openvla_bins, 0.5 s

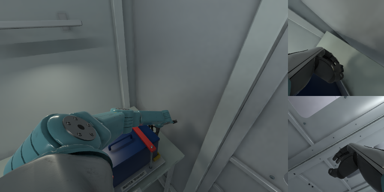R 567 499 25, 53 72 44, 75 -64 14, 30, tips 15 24 124, 21 69 125, 4 69 125. L 65 258 849, -5 92 39, 49 36 -79, 28, tips 15 -24 124, 21 -68 125, 4 -67 125. Base. Head 57 33. Camera 1459, 0 -84 -54

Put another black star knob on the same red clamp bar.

128 128 128 128 128 128 79 128 128 128 128 128 128 128 128 128 124 65 91 128 169 154 36 128 128 128 128 128 128 128 128 128 128 128 128 128 128
